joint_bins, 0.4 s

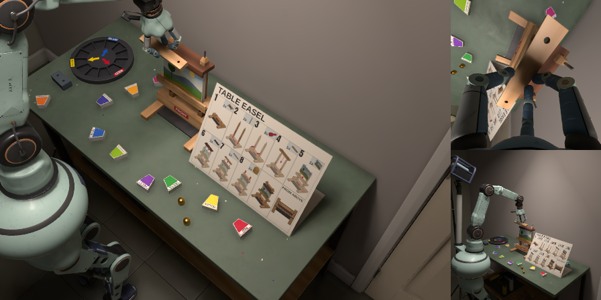R joints 8 8 99 3 58 -7, 484 -58 346, 16 1 -99, 99 -5 16, 29, tips 0 -30 147, 12 14 143, -13 14 143. Torso joints 308. Base. Camera -181 -908 1304, 43 39 -81, 67 -74 0

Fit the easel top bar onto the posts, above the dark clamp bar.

138 155 75 123 183 113 26 128 128 128 127 128 127 128 128 128 128 128 128 128
